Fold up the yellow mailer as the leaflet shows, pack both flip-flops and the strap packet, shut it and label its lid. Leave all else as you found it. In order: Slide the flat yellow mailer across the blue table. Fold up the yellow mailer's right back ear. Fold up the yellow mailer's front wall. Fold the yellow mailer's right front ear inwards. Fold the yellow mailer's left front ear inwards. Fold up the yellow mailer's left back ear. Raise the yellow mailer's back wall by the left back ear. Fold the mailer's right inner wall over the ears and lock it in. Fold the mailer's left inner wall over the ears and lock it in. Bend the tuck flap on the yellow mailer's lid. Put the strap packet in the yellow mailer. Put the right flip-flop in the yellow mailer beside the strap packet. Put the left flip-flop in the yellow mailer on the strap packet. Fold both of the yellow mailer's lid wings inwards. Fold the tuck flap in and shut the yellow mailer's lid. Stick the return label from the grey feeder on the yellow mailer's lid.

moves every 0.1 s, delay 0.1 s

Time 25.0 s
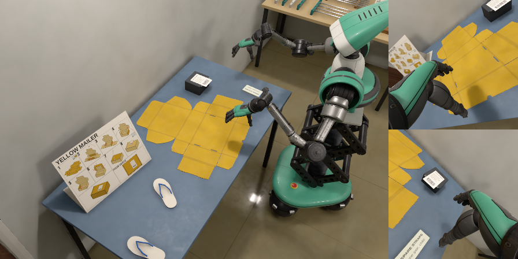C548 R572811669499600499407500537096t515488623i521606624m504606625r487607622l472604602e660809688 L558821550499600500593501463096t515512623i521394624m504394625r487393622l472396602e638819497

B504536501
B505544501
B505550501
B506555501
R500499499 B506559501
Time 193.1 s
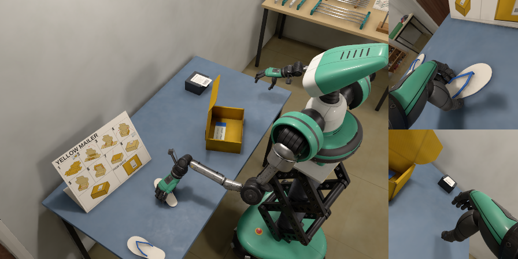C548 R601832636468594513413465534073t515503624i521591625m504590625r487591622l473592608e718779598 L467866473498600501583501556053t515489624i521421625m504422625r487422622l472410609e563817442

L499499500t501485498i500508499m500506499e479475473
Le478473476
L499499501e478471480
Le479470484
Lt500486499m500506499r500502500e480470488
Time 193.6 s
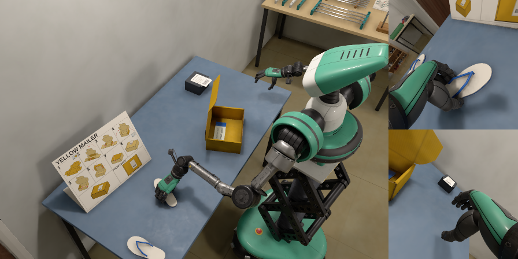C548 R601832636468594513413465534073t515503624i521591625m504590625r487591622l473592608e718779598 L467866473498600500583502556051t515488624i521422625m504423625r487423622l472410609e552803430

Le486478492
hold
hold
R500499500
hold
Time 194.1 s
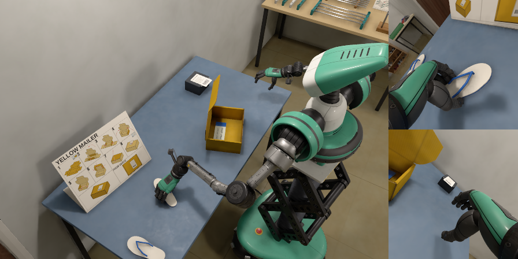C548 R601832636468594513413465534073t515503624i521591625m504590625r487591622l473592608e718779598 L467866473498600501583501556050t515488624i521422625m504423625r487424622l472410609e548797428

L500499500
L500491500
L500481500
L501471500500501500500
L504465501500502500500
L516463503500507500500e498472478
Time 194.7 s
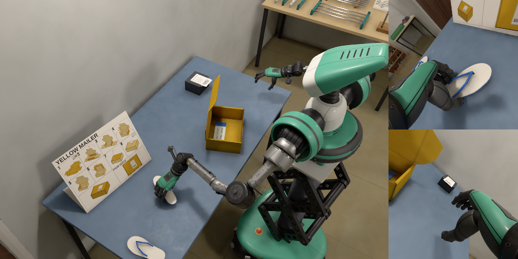C548 R601832636468594513413465534073t515503624i521591625m504590625r487591622l473592608e718779598 L467857473498600501584501555050t515488624i521422625m504423625r487424622l472410609e547792424

L530464507500513499500e499460471
L540471511500517499500e501454471
L544478514500519498500r500502499e508469476
L547484517500520498500e516490480
L549488518500519499500e521504483
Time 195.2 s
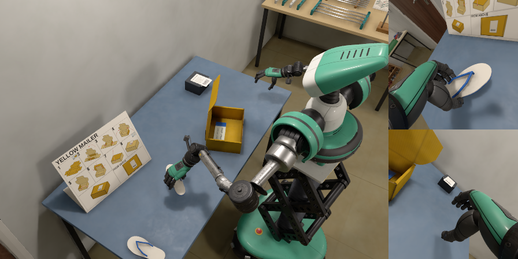C548 R601832636468594513413465534073t515503624i521591625m504590625r488591622l473592608e718779598 L485842479499600501595501530050t515488624i521422625m504423625r487424621l472410609e550777411

L550490519500518500500e520508487
L549491522500517500500e514505491
L548495526500517499500e503499497
L545497530500517499500e491491503
L539500532501515499500e479484512
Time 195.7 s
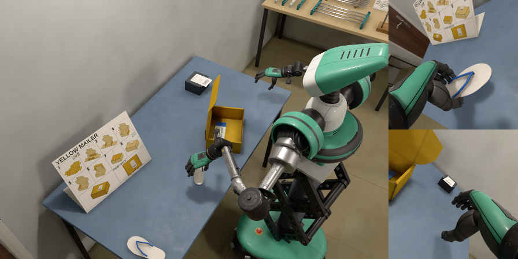C548 R601832636468594513413465534073t515503624i521591625m504590625r487591622l473592608e718779598 L512838492500600500600500498050t515488624i521422625m504423625r487424621l472410609e554777408

L532500531500512499500e478493515
L528500530500510499500e490520518
L532500534500506499500e504554524
L538500539501503499500
L539498543
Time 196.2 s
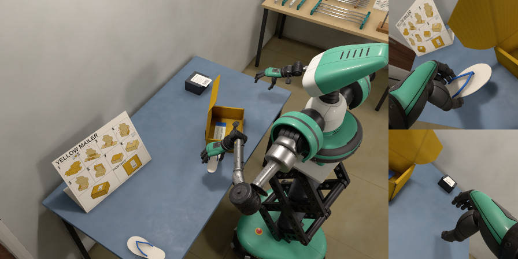C548 R601832635468594513413465534073t515503624i521591625m504590625r487591622l473592608e717779598 L531838511501600500598500480050t515488624i521422625m504423625r487424621l472410609e551793420

L537497543
L534495544500498499500
L529492543500496499500
L520493537500497500500
L512495530
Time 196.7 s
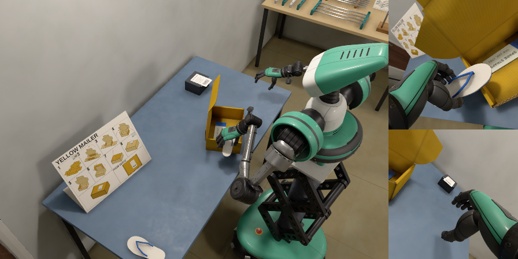C548 R601832636468594513413465534073t515503624i521591625m504590625r488591622l473592608e718779598 L546836531501600500599499484050t515488624i521422625m504423625r487424621l472410609e556815450

L508496526e513514533
L508496527e543527536
L509496536500499499500e549526545
L511497546e531511551
L510502552e511498548
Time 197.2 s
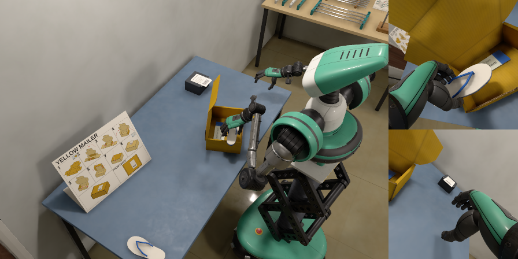C548 R601832635468594513413465534073t515503624i521591625m504590625r488591622l473592608e718779598 L551833549501600500599499485050t515488624i521422625m504423625r487424621l472410609e570824472

L509512549e506494539
L506528536
L504541522
L502545510t499486499i499507500m501506499r501501500
L500542503
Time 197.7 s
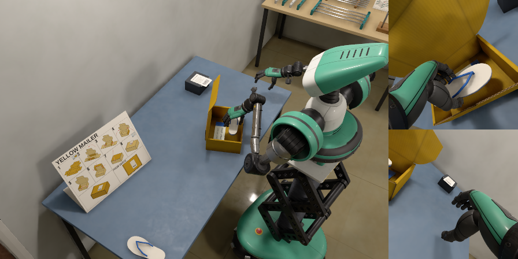C548 R601832636468594513413465534073t515503624i521591625m504590625r487591622l473592608e718779598 L554846568501600499599499485050t515488624i521422625m504423625r487424621l472410609e575823483

L499535499
L500528498
L500521499
L500516499
L500509500
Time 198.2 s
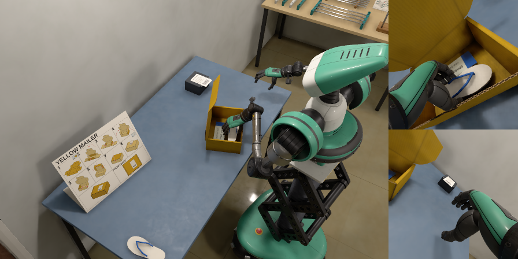C548 R601832636468594513413465534073t515503624i521591625m504590625r487591622l473592608e718779598 L554862568501600500599499485050t515488625i520423626m504424625r488424621l473410609e577825480

hold
hold
hold
L500499499500500501500t500493499i500503499m500503499r500501500
Lt500501500i500500501m500501500r500501500
L500500500i500499500m500499500r500499500l500499500
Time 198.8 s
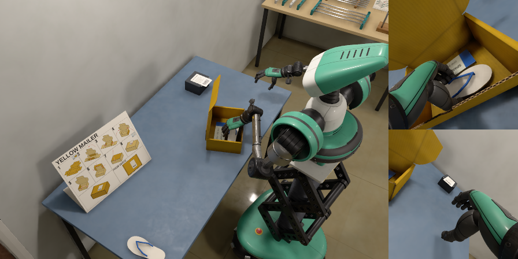C548 R601832636468594513413465534073t515503624i521591625m504590625r487591622l473592608e718779598 L554864568500600500599500485052t515489624i520422626m504423625r488424621l473410609e577825479

Lt500501500i500498500m500498500r500498500l500498499
Lt500501500i500498500m500498500r500497500l500497499
Lt500501500i500497500m500497500r500497500l500496499
Lt500507500i500491500m500490500r500490500l500493497
Lt500513499i500485499m500484500r500485500l500492497
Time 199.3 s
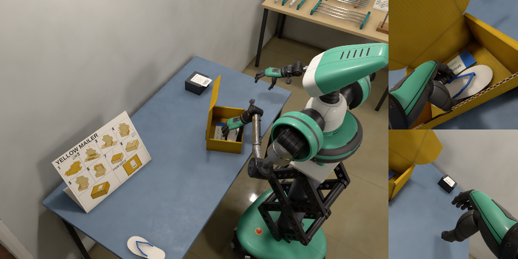C548 R601832636468594513413465534073t515503624i521591625m504590625r487591622l473592608e718779598 L554864568500600500599500485058t515492625i521418626m504419625r488420621l473408608e577825479

Lt500519498i500486499m500483500r500482500l499489494
Lt501520497i500483499m500483500r500485500
Lt501518495m500488500r500487500l499495497
Lt501513494m500492499
Lm500491499l500499500
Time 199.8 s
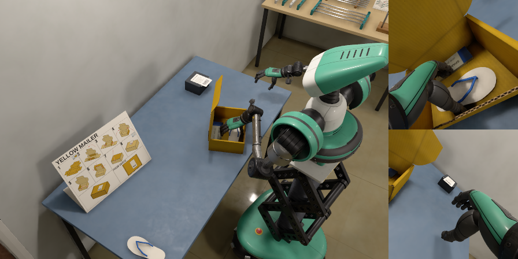C548 R601832636468594513413465534073t515503624i521591625m504590625r488591622l473592608e718779598 L554864568500600500599500485096t515511623i521395624m504400626r488395622l472396602e577825479

Lt502512495m499489499
Lt499511496m499487499
Lt500504498m500499500
Lt500501499m500503500
Lt503498500m500504500
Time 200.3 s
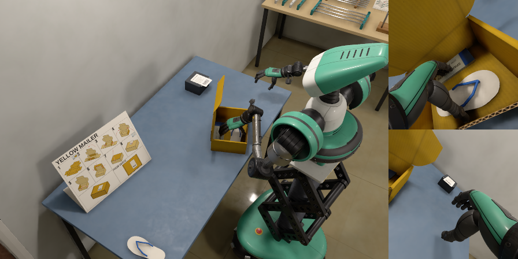C548 R601832636468594513413465534073t515503624i521591625m504590625r488591622l473592608e718779598 L554864568500600500599500485096t516521619i521394624m504391625r488393622l472395602e577825479

Lt501496502
Lt501494503
Lt500494503
Lt500496502
L497492499t498498501e494498500
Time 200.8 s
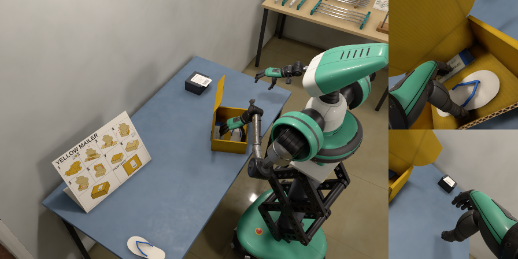C548 R601832636468594513413465534073t515503624i521591625m504590625r488591622l473592608e718779598 L554864568500600500599500485096t518514622i521394624m504393625r488393622l472395602e577825479

L493477499
L490463498501500501500t498499500
L490453498
L491451492
L493456482
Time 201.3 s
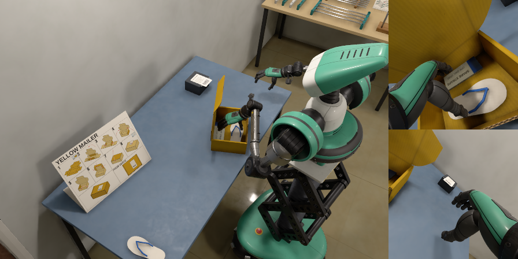C548 R601832636468594513413465534073t515503624i521591625m504590625r487591622l473592608e718779598 L550847568499600501599501485096t515512623i521394624m504393625r488393622l472395602e572823481

L493469468499499500500e488500483
L493483455499498500500e490502468
L493493447500497500500e494504457
L493497445500496500500e498502451
L491501446499496500500e499499449
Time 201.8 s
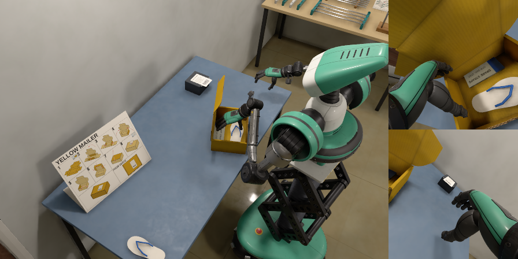C548 R601832636468594513413465534073t515503624i521591625m504590625r488591622l473592608e718779598 L547835547499600502599501488096t515512623i521394624m504393625r488393622l472395602e569824464

L487503447499495500500e501495448
L483506448499493499500e502492448
L478506450499492500500
L473505452499491500500
L469503454500489500500
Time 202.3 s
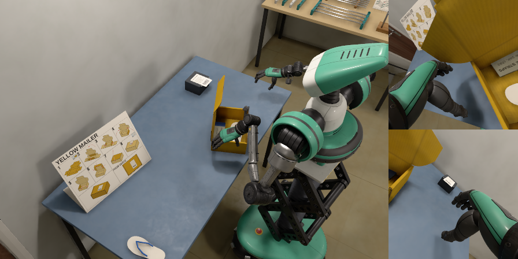C548 R601832636468594513413465534073t515503624i521591625m504590625r487591622l473592608e718779598 L537837517499600501600501501096t515512623i521394624m504393625r488393622l472395602e571819437

L467501457500487500500
L466500458499486500500e505488475
L465500458499485501500e504489479
L464499458499485501500
L464499458499485500500
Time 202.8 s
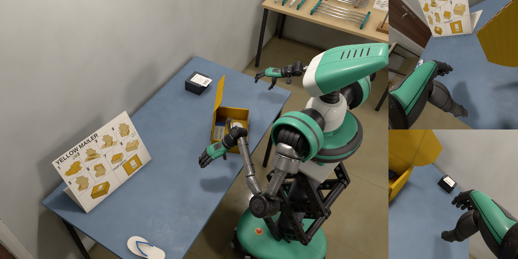C548 R601832636468594513413465534073t515503624i521591625m504590625r487591622l473592608e718779598 L521837497499600501597500523096t515512623i521394624m504393625r488393622l472395602e574813424

L465498457500485500500
L466499457500485501500
L467499456499486501500e502495493
L468499456499486500500e500495494
L468499455499486500500e498496496
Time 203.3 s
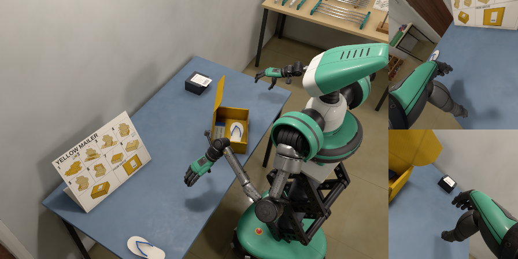C548 R601832636468594513413465534073t515503624i521591625m504590625r487591622l473592608e718779598 L501836471499600501586500550096t515512623i521394624m504393625r488393622l472395602e577811420

L468500456499487501500e497497498
L468500456499488501500e494497498
L467500456500488500500e491496499
L467500456500488500500
L467501456500489501500
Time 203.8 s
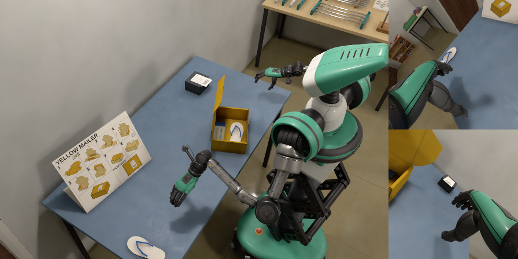C548 R601832636468594513413465534073t515503624i521591625m504590625r487591622l473592608e718779598 L483836447499600502573500569096t515512623i521394624m504393625r488393622l472395602e573809419

L467502456499489501500
L467502457499489500500e482491501
L467503457499490500500e480488500
L467505457499490501500e479488502
L468507457499490501500e477487504
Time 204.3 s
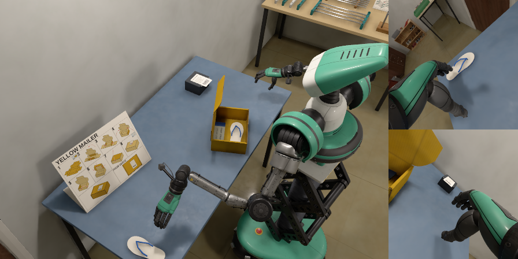C548 R601832636468594513413465534073t515503624i521591625m504590625r487591622l473592608e718779598 L468837426499600501559500580096t515512623i521394624m504393625r488393622l472395602e563804420

L469514460499491501500
L471525464499493501500
L475532469499494501500
L479533475499495501500
L486525484499497501500
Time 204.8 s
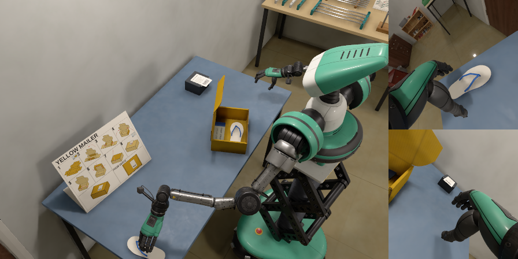C548 R601832636468594513413465534073t515503624i521591625m504590625r487591622l473592608e718779598 L452850404498600501546500589096t515512623i521394624m504393625r488393622l472395602e551799426

L494512493
hold
hold
L500500501500500500500
hold
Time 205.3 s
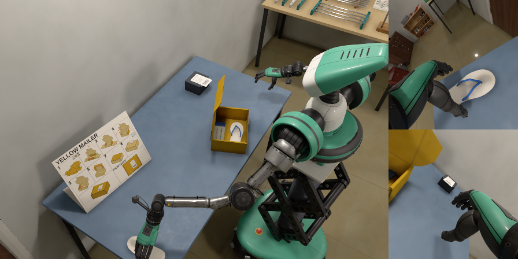C548 R601832636468594513413465534073t515503624i521591625m504590625r487591622l473592608e718779598 L451853402498600500545501589096t515512623i521394624m504393625r488393622l472395602e549798428

hold
hold
hold
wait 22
L499510500t500496501i500503501m500502500r500501500l500501501
L499519500t500489502i500510502m500506501r500505500l500504502
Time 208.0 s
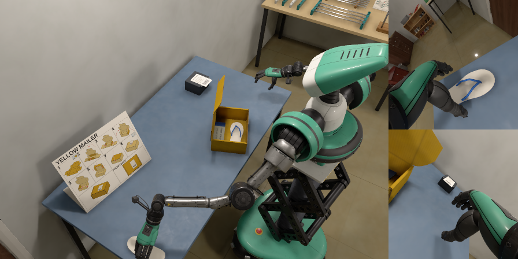C548 R601832636468594513413465534073t515503624i521591625m504590625r487591622l473592608e718779598 L450853402498600501545501589096t515512623i521395624m504393625r488393622l472395602e549798428

L500523500m500506500l500503502
L500520500500501500500t500493500m500506500r500505500
L500518500t500495500i500504500m500505500r500505500
L500515500t500495500m500506501r500505500l500503501
L500509500t500494500i500503499m500505500r500505500l500503502
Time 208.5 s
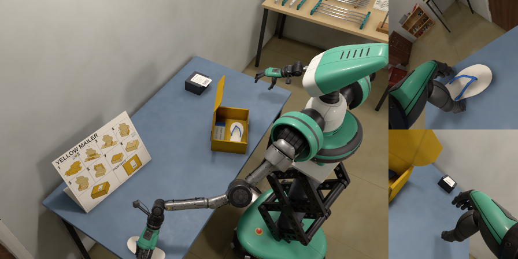C548 R601832636468594513413465534073t515503624i521591625m504590625r487591622l473592608e718779598 L450864402498600501546500589080t515499624i521406626m504402625r488401622l472399604e547799432

Lt500495500i500503500m500505500r500505500l500501501
Lt500495500i500504500m500505500r500505500l500499500
L500501500t500495500i501505500m500505500r500505500l500502501
Lm500505500r500505500l500504502
Lt500501500i500499500m500505500r500505500
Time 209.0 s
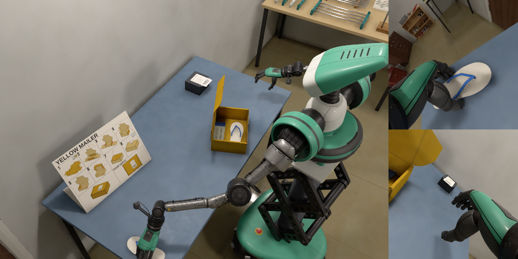C548 R601832636468594513413465534073t515503624i521591625m504590625r487591622l473592608e718779598 L450865402498600500546501589069t515493624i521411625m504407625r488409622l472402606e546799433

Lm500505500r500505500l500504502
Lm500505500r500505500l500504502
Lm500505501r500505500l500504502
Lm500505501r500505500l500505501
Lm500505500r500505500l500505501
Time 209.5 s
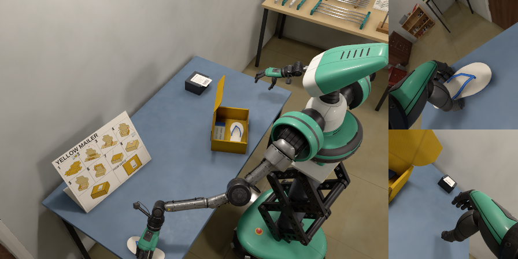C548 R601832636468594513413465534073t515503624i521591625m504590625r487591622l473592608e718779598 L450865402498600500546501589068t515494624i521410625m504412625r488417622l472409609e546799433

Lm500505500r500505500l500506500
Lm500505500r500499500l500505500
Lm500505500l500505500
Lm500505500l500505500
Lt500495500i500502500m500501500l500498500
Lt500489500i500505500m500501500r500501500
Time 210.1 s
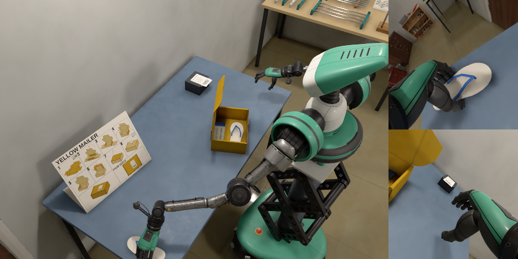C548 R601832636468594513413465534073t515503624i521591625m504590625r487591622l473592608e718779598 L450865402498600500546501589067t515495624i521410625m504416625r488418622l472420609e546799433

Lt500484500i500507501m500503500r500502500
Li500506500m501505499
Lt500486499i500508500m501507499r500502500l500502500
Lm500508499
Lt500486499i500508500r500502500l500502500
Lm500508500r500503500l500502500
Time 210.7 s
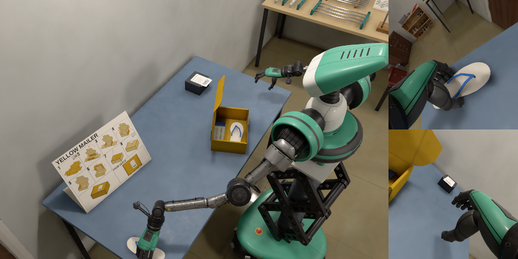C548 R601832636468594513413465534073t515503624i521591625m504590625r487591622l473592608e718779598 L450865402498600500546501589058t516489625i521414626m504417625r488420622l472418609e546799433

L500499500
L500491500t500486498i500508499m501508499l500502500
L500481500
L501469501
L505462504500501500500m500507499r500502500l500501500
L516462514500503500500
